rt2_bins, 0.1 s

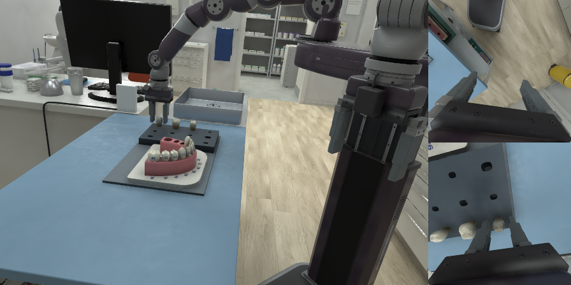R 409 -564 60, 0 1 -100, 74 -67 0, 41. L 419 229 251, 0 0 -100, 0 100 0, 94. Base. Camera 873 443 439, -54 -75 -39, -82 56 8

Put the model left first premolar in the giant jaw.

0 128 128 128 128 128 128 145 128 128 128 128 128 128 0 128 128 128
